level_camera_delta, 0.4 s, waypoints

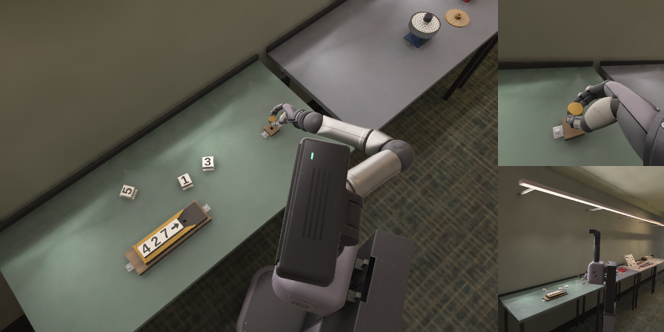R 89 1233 787, -64 77 0, 0 0 100, 22, tips 13 21 104, 19 56 105, 5 56 105, -8 34 48. Base. Camera 1311, 0 90 44, 100 0 0

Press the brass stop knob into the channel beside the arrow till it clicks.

R500496500500500500485t500514497i500495499m500492497r500501499 B500500500
